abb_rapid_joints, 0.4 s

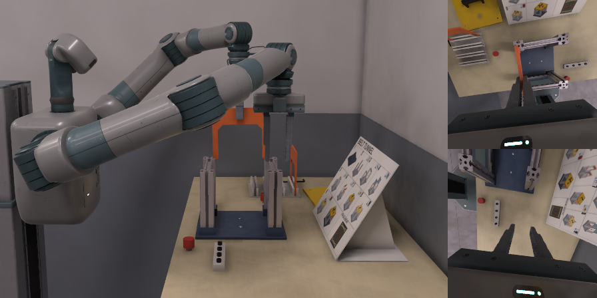R joints 113 21 -89 78 -70 103 -31, 645 -98 278, 0 0 -100, 100 1 0, 42. L joints 139 39 -113 96 126 -95 51, 551 237 340, 2 0 -100, -1 -100 0, 5. Torso joints 553. Base. Camera 519 -1511 580, -1 98 -20, 100 1 0
T_ROB_R: MoveAbsJ [113.3,21.1,-89.2,78.0,-70.3,103.2,-31.1], vmax, fine, tool0;
T_ROB_R: g_MoveTo 42.4;
T_ROB_L: MoveAbsJ [138.8,38.5,-113.3,96.2,126.2,-94.9,51.4], vmax, fine, tool0;
T_ROB_L: g_MoveTo 5.2;
Set_torso [553.2];
Set_base [0.0,0.0,0.0];

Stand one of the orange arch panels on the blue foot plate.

T_ROB_L: MoveAbsJ [138.0,38.5,-113.6,96.8,125.8,-94.3,52.1], vmax, fine, tool0;
T_ROB_L: g_MoveTo 0.4;
